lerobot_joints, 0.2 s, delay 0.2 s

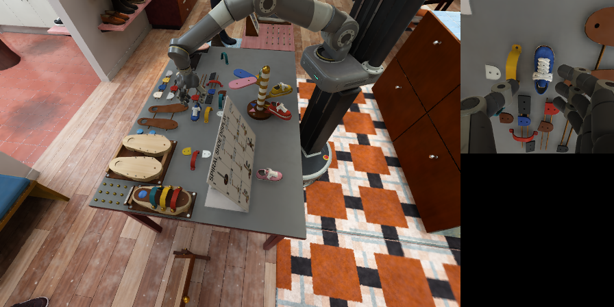R joints 6 60 -6 62 -14 71 -8, 774 -95 128, -6 0 -100, 91 -41 -6, 59, tips 0 -42 176, 30 40 178, 0 40 178, -30 40 178. Torso joints 826. Base. Camera 799 766 858, -14 -53 -84, -96 27 -1
{"j1.pos": 5.7, "j2.pos": 60.2, "j3.pos": -5.9, "j4.pos": 61.7, "j5.pos": -13.5, "j6.pos": 71.4, "j7.pos": -7.7, "grip.pos": 39, "thumb_x.pos": 0.0, "thumb_y.pos": -42.2, "thumb_z.pos": 176.0, "index_x.pos": 30.3, "index_y.pos": 40.1, "index_z.pos": 178.1, "middle_x.pos": 0.0, "middle_y.pos": 40.2, "middle_z.pos": 177.9, "ring_x.pos": -30.3, "ring_y.pos": 40.1, "ring_z.pos": 177.9, "t1.pos": 825.9, "forward.pos": 0.0, "left.pos": 0.0, "turn_left.pos": 0.0}

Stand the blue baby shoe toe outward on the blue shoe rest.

{"j1.pos": 6.3, "j2.pos": 61.0, "j3.pos": -6.1, "j4.pos": 60.2, "j5.pos": -14.0, "j6.pos": 73.0, "j7.pos": -8.5, "grip.pos": 39, "thumb_x.pos": 0.0, "thumb_y.pos": -42.6, "thumb_z.pos": 176.0, "index_x.pos": 30.3, "index_y.pos": 40.0, "index_z.pos": 178.2, "middle_x.pos": 0.0, "middle_y.pos": 40.5, "middle_z.pos": 177.9, "ring_x.pos": -30.3, "ring_y.pos": 40.5, "ring_z.pos": 178.0, "t1.pos": 826.1, "forward.pos": 7.7, "left.pos": 0.0, "turn_left.pos": -0.4}
